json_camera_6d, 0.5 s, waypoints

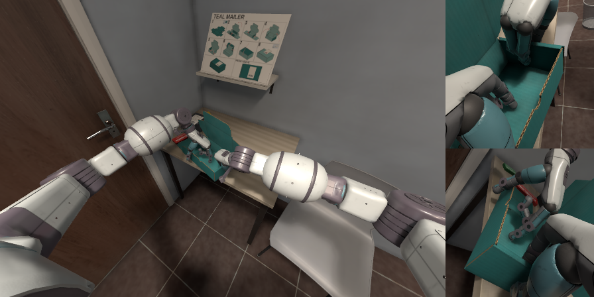R 11 102 772, 10 56 82, -58 -64 51, 0, tips 20 43 152, 25 68 154, 9 58 76. L -129 59 828, -18 85 50, -98 -13 -15, 67, tips 22 2 153, 21 -117 155, 9 -54 93. Base. Head 18 44. Camera 1426, 0 -73 -69
{"right": {"position": [0.011, 0.102, 0.772], "rotation": [-0.807, 0.532, -0.257, -0.581, -0.638, 0.505], "gripper": 0.000, "thumb": [0.020, 0.043, 0.152], "index": [0.025, 0.068, 0.154], "middle": [0.009, 0.058, 0.076]}, "left": {"position": [-0.129, 0.059, 0.828], "rotation": [0.061, 0.516, -0.855, -0.981, -0.126, -0.146], "gripper": 0.067, "thumb": [0.022, 0.002, 0.153], "index": [0.021, -0.117, 0.155], "middle": [0.009, -0.054, 0.093]}, "base": [0.000, 0.000, 0.000], "head": [0.306, 0.764]}

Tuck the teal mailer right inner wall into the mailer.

{"right": {"position": [0.011, 0.094, 0.770], "rotation": [-0.810, 0.528, -0.255, -0.579, -0.648, 0.495], "gripper": 0.005, "thumb": [0.020, 0.038, 0.152], "index": [0.024, 0.074, 0.153], "middle": [0.009, 0.057, 0.078]}, "left": {"position": [-0.133, 0.077, 0.842], "rotation": [0.072, 0.498, -0.864, -0.962, -0.194, -0.192], "gripper": 0.067, "thumb": [0.021, 0.001, 0.152], "index": [0.022, -0.118, 0.155], "middle": [0.009, -0.054, 0.093]}, "base": [0.000, 0.000, 0.000], "head": [0.306, 0.764]}
